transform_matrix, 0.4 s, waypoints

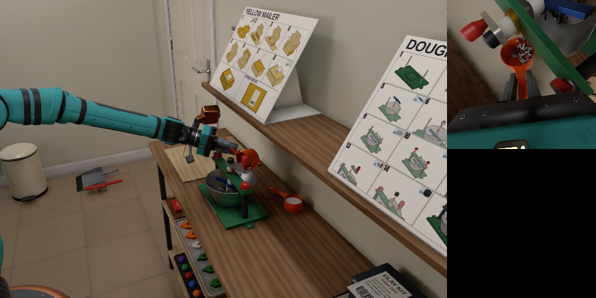R 880 156 165, 89 -34 -29, -13 43 -89, 20. Base. Camera 557 -900 722, 23 86 -45, 96 -27 -2
matrix: -0.431 -0.130 0.893 0.880 -0.835 0.432 -0.340 0.156 -0.341 -0.892 -0.295 0.165; gripper: 0.020
base: 0.000 0.000 0.000

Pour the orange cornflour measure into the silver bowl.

matrix: -0.402 -0.036 0.915 0.876 -0.796 0.508 -0.330 0.152 -0.452 -0.861 -0.233 0.163; gripper: 0.000
